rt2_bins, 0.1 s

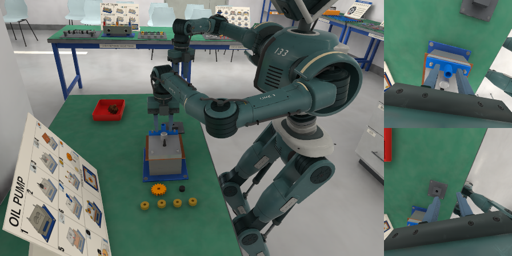R 396 -279 223, 0 0 -100, -87 -49 0, 40. L 489 -7 123, 1 -1 -100, -100 0 -1, 40. Base. Camera 526 830 638, -15 -84 -52, -99 14 4

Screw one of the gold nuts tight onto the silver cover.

0 128 128 128 128 128 128 162 128 128 131 128 128 128 163 128 128 128
